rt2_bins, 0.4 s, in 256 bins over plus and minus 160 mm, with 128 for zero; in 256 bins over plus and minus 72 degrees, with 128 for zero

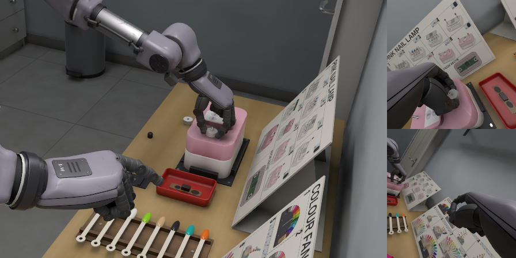R 329 -200 293, 35 33 -88, 64 60 48, 0, tips 32 78 95, 26 110 122, 5 41 64, -11 37 59, -27 36 54. L 326 325 116, 0 1 -100, -100 -10 0, 18, tips 15 -30 124, 22 -64 126, 5 -63 125, -12 -43 55, -28 -40 51. Base. Camera 539 -686 759, -21 82 -53, 95 30 10

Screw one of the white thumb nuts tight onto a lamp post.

0 128 128 128 128 128 128 255 128 128 128 128 128 128 128 128 128 128 128 128 128 128 128 128 129 128 128 128 53 246 129 125 126 128 130 127 128 130 127 128 128 128 128 128 128 128 128 128
